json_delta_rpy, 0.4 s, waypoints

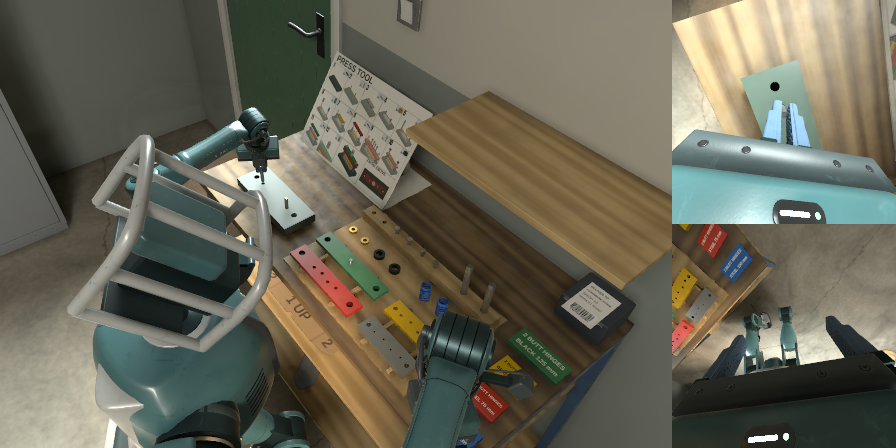R 375 -181 337, 0 0 -100, 0 -100 0, 110. L 153 725 86, 1 34 -94, 100 -4 0, 9. Base. Camera 194 -481 1055, 10 70 -71, 99 -14 0

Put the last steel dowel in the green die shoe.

{"right": {"position": {"x": -0.1, "y": -0.1, "z": -0.1}}, "left": {"position": {"x": 0.3, "y": -1.7, "z": -4.5}, "grip": 0.00}, "base": {"forward": -0.1, "left": 0.2, "turn_left": 0.0}}
